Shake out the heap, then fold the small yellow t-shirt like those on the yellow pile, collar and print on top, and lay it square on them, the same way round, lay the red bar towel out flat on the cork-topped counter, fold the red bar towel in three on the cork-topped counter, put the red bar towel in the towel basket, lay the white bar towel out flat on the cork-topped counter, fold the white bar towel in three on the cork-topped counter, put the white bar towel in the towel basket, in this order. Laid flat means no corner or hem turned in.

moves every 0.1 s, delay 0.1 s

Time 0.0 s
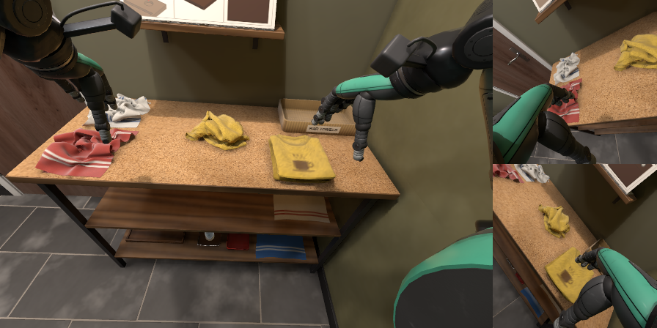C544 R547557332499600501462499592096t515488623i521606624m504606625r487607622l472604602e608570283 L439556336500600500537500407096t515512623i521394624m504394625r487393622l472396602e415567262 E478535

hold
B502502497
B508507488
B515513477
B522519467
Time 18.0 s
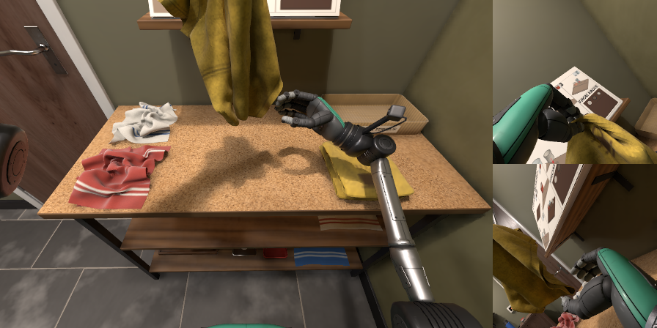C547 R520565352402488484488475596043t515518624i521576626m504577625r488578622l473579609e572601256 L491493348541574553454567441001t515462625i521446627m504448627r488452622l472451609e417545294 E500538

R482497499e502499501
R482497498
R482498497
R482498496
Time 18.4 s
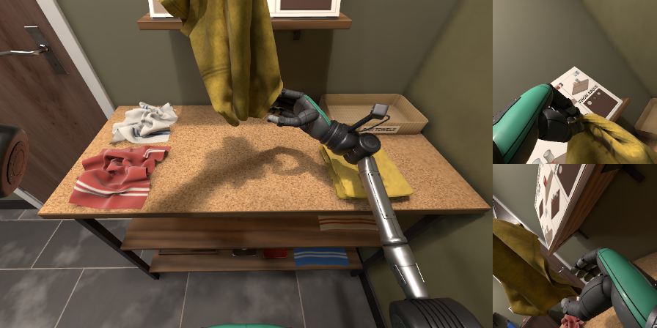C547 R513564352402488484488475596045t515517624i521577625m504577625r488578622l473580609e571601256 L491493348541574553454567441001t515462625i521446627m504448627r488452622l472451609e417545294 E500538

R485498496
R490499497e503500500
R495499498
hold
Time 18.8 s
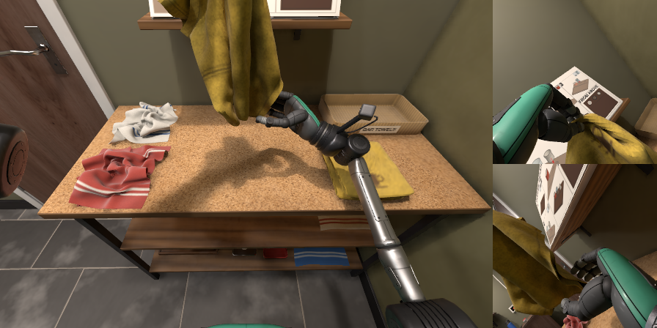C547 R507563350402488484488475596045t515517624i521577625m504577625r488578622l473580609e571602255 L491493348541574553454567441001t515462625i521446627m504448627r488452622l472451609e417545294 E500538

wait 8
Rt500502500i500498500m500498500r500498500l500497500
Rt500505500i500495500m500496500r500495500l500494500
Ri500495500m500496500r500495500
Ri500495500m500496500r500495500l500495500
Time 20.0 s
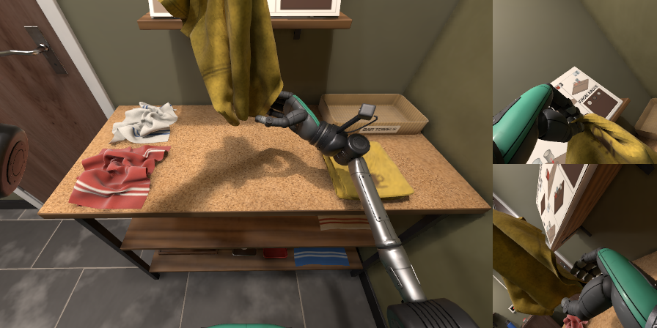C547 R507563350402488484488475596039t515520624i521573625m504574625r488575622l473575609e571602255 L491493348541574553454567441001t515462625i521446627m504448627r488452622l472451609e417545294 E500538

Rt500503500i500495500m500496500r500495500l500495500
Rt500503500i500495500m500496500r500495500l500495500
Rt500503500i500495500m500496500r500495500l500495500
Rt500503500i500495500m500496500r500495500l500495500
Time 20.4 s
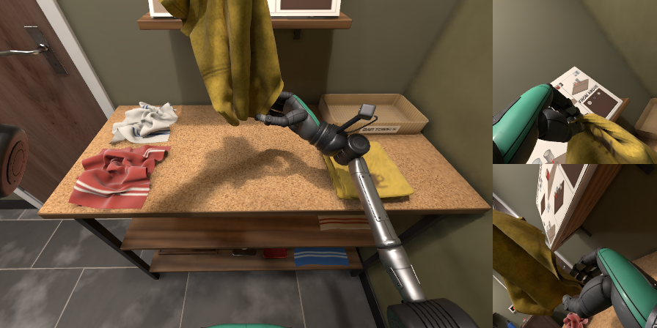C547 R507563350402488484488475596030t515523624i521567625m504569625r488568622l472569609e571602255 L491493348541574553454567441001t515462625i521446627m504448627r488452622l472451609e417545294 E500538

Rt500503500i500495500m500496500r500495500l500495500
Rt500504500i500494500m500496500r500495500l500495500
Ri500494500m500496500r500495500l500495500
Rt500504500i500494499m500496500r500494500l500495500
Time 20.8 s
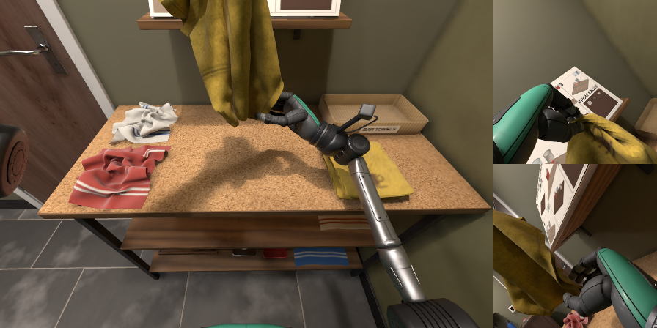C547 R507563350402488484488475596020t515527624i521561626m504564625r488562622l472563609e571602255 L491493348541574553454567441001t515462625i521446627m504448627r488452622l472451609e417545294 E500538

Rt500504500i500494499m500496500r500494500l500495500
Rt500504500i500495500m500496500r500494500l500495500
Rt499504500m500496500r500494500l500495500
Rt499504500i500496500m500496500r500494500l500495500
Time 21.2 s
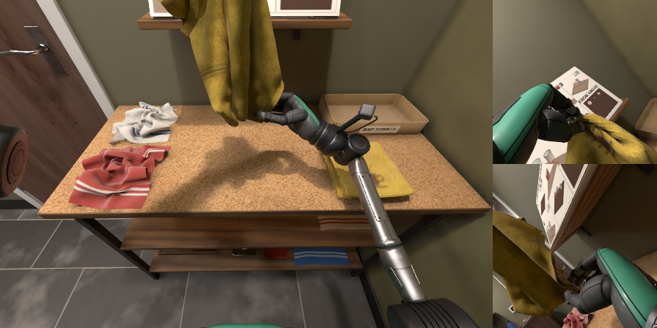C547 R507563350402488484488475596010t516532624i521554625m504559625r488555622l472557609e571602255 L491493348541574553454567441001t515462625i521446627m504448627r488452622l472451609e417545294 E500538

Rt500504500i500495499m500496500r500494500l501495500
Rt500505500i500495499m500496500r500495499l501495500
Rt500505500i500496499m500496500
Rt500505500m500495500
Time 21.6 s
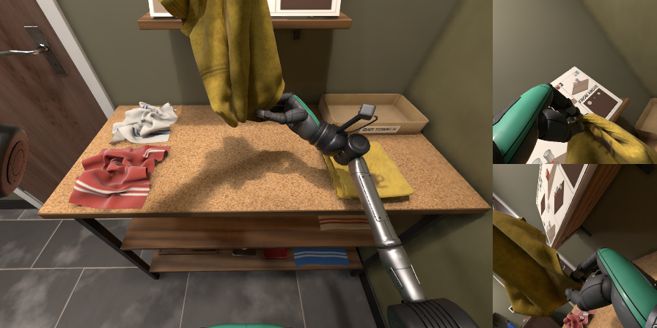C547 R507563350402488484488475596002t515535625i521550625m504554625r488548622l473550609e571602255 L491493348541574553454567441001t515462625i521446627m504448627r488452622l472451609e417545294 E500538

Rt500506500m500495500
Rt500507499m500495500
Rt501509497m500498499
Rt502522492i498489496m500494497
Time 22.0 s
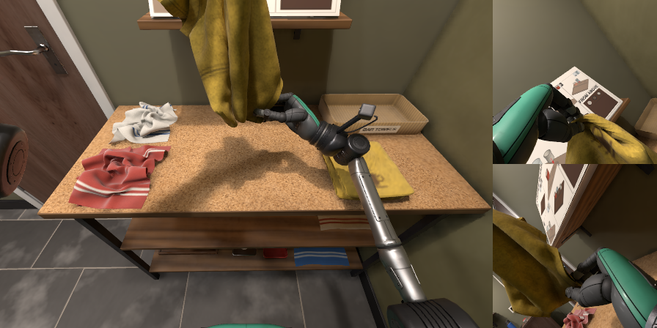C547 R507563350402488484488475596000t514537626i521551626m504550626r488547621l473549609e571602255 L491493348541574553454567441001t515462625i521446627m504448627r488452622l472451609e417545294 E500538

Rt504534484i498482492m501491494
Rt505537482i498479491m501490495
hold
hold
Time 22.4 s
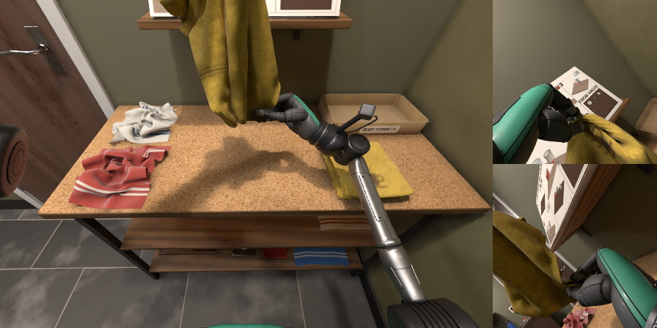C547 R507563350402488484488475596000t514539625i520550625m504550626r488547621l473549609e571602255 L491493348541574553454567441001t515462625i521446627m504448627r488452622l472451609e417545294 E500538

hold
hold
hold
hold
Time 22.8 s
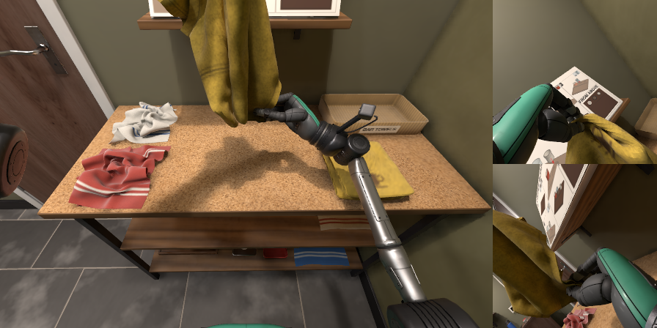C547 R507563350402488484488475596000t514539625i521550626m504550626r488547621l473549609e571602255 L491493348541574553454567441001t515462625i521446627m504448627r488452622l472451609e417545294 E500538

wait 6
R507490498501502497500 L494503499
R514480497503504494500 L488507498
R521471496506506491500 L481510497500501500500
R524464494507507488500 L477513497
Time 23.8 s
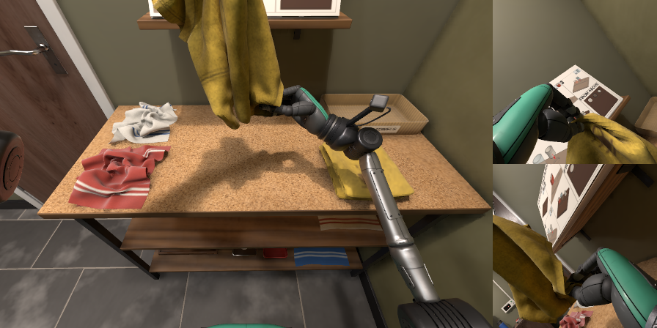C548 R511558349401494488490472596000t514539625i521550626m504550626r488547621l473549609e575601255 L487495347541574553454567441001t515462625i521446627m504448627r488452622l472451609e415547293 E500538

R525462494507507488500 L476515497500501500500
R523463494508506488500 L478514497500502500500
R521464494509505488500 L480513498
R517465495508505488500 L481514498499501500500
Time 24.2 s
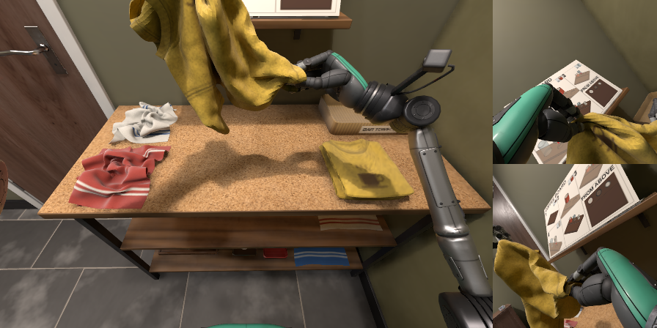C547 R521542347401513499494462592000t514540625i521550626m504550626r488547621l473549609e588594257 L478501346542574552453567443001t515462625i521446627m504448627r488452622l472451609e408553288 E500538

R513467496508505489500 L484514497
R509468496509505489500 L488513497
R505470497509504489500 L491512498
R502472498509503489500 L493512498
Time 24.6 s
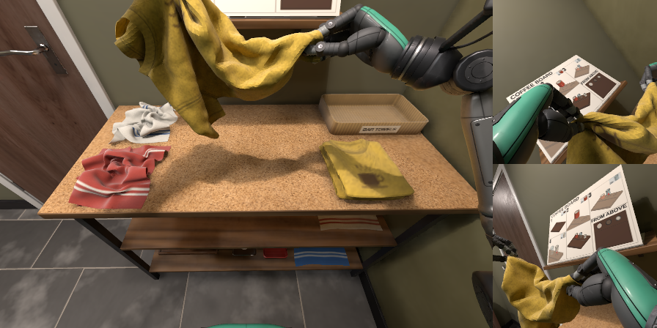C547 R527529346405530509493452587000t514540625i521551626m504550626r488547621l473549609e597586262 L471507345543574552453567443001t515462625i521446627m504448627r488452622l472451609e403559283 E500538

R500472498509503489500i498479490 L495512498
R500472498509502489500 L496512498
R499473498510501489500t505535482 L495511498
R498474498510501488500 L496511497
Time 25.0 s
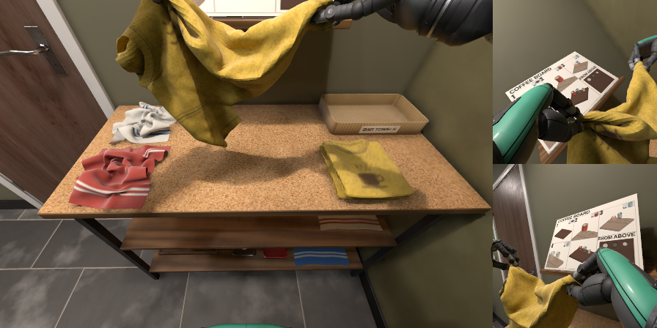C547 R527516346413545518486440579000t514540625i521551626m504550626r488547621l473549609e601574270 L469513344543574552453567443001t515462625i521446627m504448627r488452622l472451609e400564278 E500538

R497475497510500488500 L496511498
R497475497510499488500 L496511498
R496476497509499488500 L497511498
R495477496509498488500 L497511498
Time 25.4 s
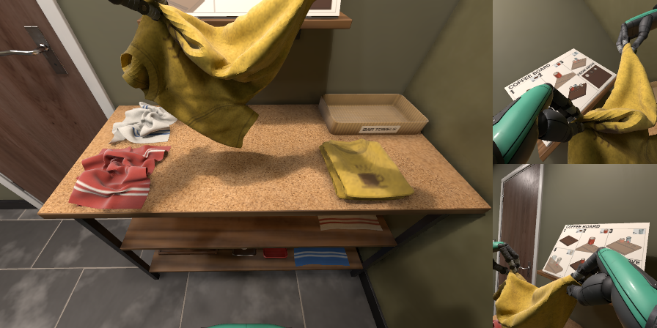C547 R526508345421556525475434571000t514540625i521551626m504550626r488547621l473549609e602566276 L467517344543574552453567443001t515462625i521446627m504448627r488452622l472451609e399567275 E500538

R494478496510498488500 L497511498
R492478496510497488500 L498511498
R491479495510496488500 L498510499
R490481494510496487500 L498510499
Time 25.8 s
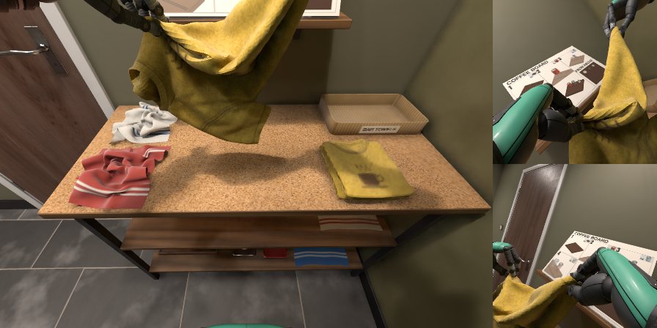C547 R523498343432567531458430558000t514540625i521551626m504550626r488547621l473549609e600554284 L466523343542574551453567442001t515462625i521446627m504448627r488452622l472451609e398571270 E500538

R488482494510496487500 L499510499
R487483494510495488500 L500509499
R488487494508495490500 L500507499
R491491496506497493500 L500505499
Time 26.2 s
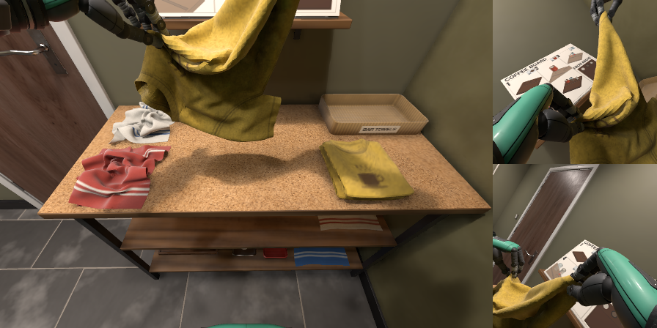C547 R518491341443573537442432545000t514541625i521551626m504550626r488547621l473549609e596544289 L466527343543574551453567442001t515462625i521446627m504448627r488452622l472451609e397574267 E500538

R495495498503499496500
L500500500
hold
hold
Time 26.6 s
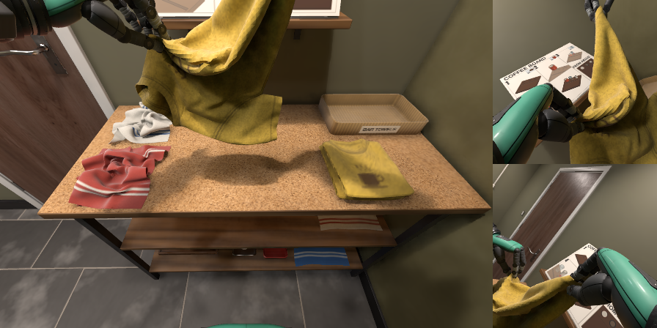C547 R517490341445575538439433543000t514541625i521551626m504550626r488547621l473549609e595542289 L466528343543575551453567442001t515462625i521446627m504448627r488452622l472451609e397574267 E500538

hold
hold
hold
hold
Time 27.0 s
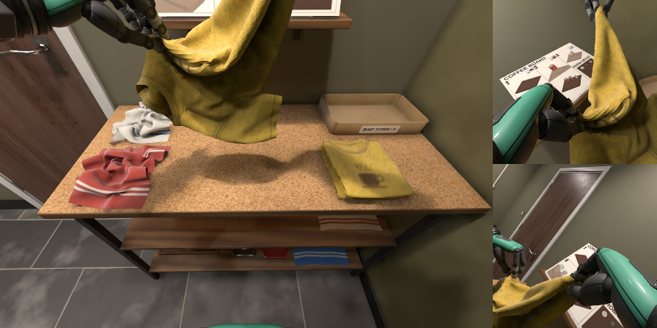C547 R517490341445574538439433543000t514541625i521551626m504550626r488547621l473549609e595542289 L466528343543575551453567442001t515462625i521446627m504448627r488452622l472451609e397574267 E500538

hold
hold
hold
hold
hold
